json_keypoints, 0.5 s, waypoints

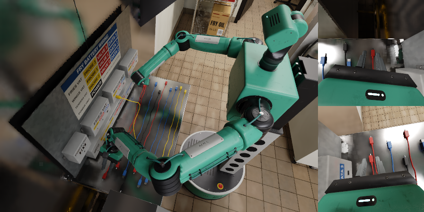R 680 -188 64, 2 -62 -79, -100 -3 0, 28. L 660 481 80, 11 60 -79, 98 -19 0, 28. Base. Camera 365 726 1043, 12 -60 -79, -96 -27 5
{"right": {"points": [678.2, -114.3, 158.4, 704.2, -187.7, 64.0, 656.5, -189.1, 64.0]}, "left": {"points": [646.7, 409.8, 175.2, 683.8, 476.9, 79.8, 636.9, 486.0, 79.9]}, "base": [0.0, 0.0, 0.000]}

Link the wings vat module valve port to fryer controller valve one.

{"right": {"points": [685.3, -119.1, 151.9, 709.5, -193.3, 57.6, 661.7, -193.1, 57.3]}, "left": {"points": [670.5, 416.5, 153.1, 697.3, 488.9, 58.2, 649.6, 490.8, 58.1]}, "base": [-0.1, 0.0, 0.000]}
